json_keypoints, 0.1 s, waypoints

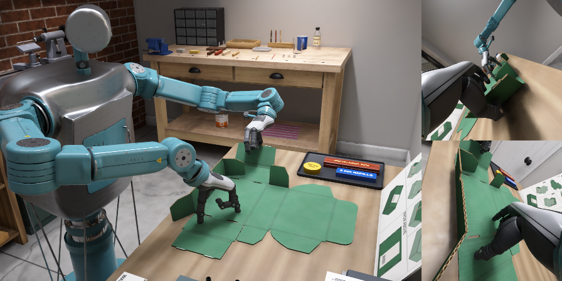R 584 -104 15, 0 0 -100, 66 75 0, 60, tips 16 -4 124, 15 99 125, 6 43 75. L 577 162 52, 9 -48 -87, 3 88 -48, 27, tips 17 -17 106, 16 -76 108, 6 -43 74. Base. Camera 922 -822 563, -40 82 -40, 90 43 -4
{"right": {"points": [584.2, -103.4, 135.4, 557.8, -133.6, 15.5, 610.5, -74.0, 15.3], "thumb": [15.6, -3.5, 124.5], "index": [15.4, 99.0, 125.4], "middle": [6.1, 43.1, 74.6]}, "left": {"points": [566.3, 219.5, 156.8, 577.4, 183.2, 40.5, 576.2, 141.5, 63.1], "thumb": [16.7, -17.3, 106.4], "index": [16.3, -76.1, 107.6], "middle": [6.0, -43.4, 74.3]}, "base": [0.0, 0.0, 0.000]}

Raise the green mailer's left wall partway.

{"right": {"points": [582.7, -108.9, 116.7, 556.4, -138.1, -3.3, 608.6, -79.3, -3.3], "thumb": [15.5, -3.5, 125.6], "index": [14.9, 97.3, 126.0], "middle": [6.1, 43.1, 74.7]}, "left": {"points": [567.4, 206.5, 150.9, 578.7, 170.1, 34.8, 577.7, 129.3, 56.7], "thumb": [16.8, -17.8, 106.2], "index": [16.3, -76.2, 107.6], "middle": [5.8, -43.2, 74.3]}, "base": [-0.6, 0.0, 0.000]}
